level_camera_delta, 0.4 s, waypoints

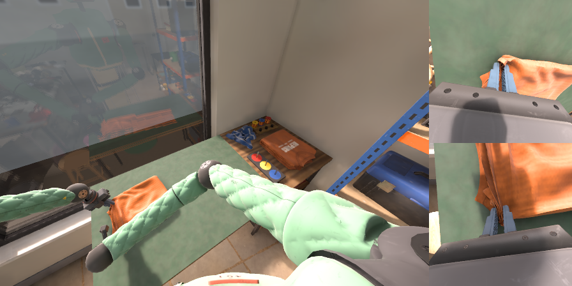R -454 858 215, -22 84 49, 77 -16 62, 13. L -594 861 392, 23 95 18, 74 -30 60, 8. Base. Head -12 43. Camera 879, 1 69 73, 100 -1 0

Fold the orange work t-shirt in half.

R500501501506499507502 L500501500500500500501 B500500500 E500500
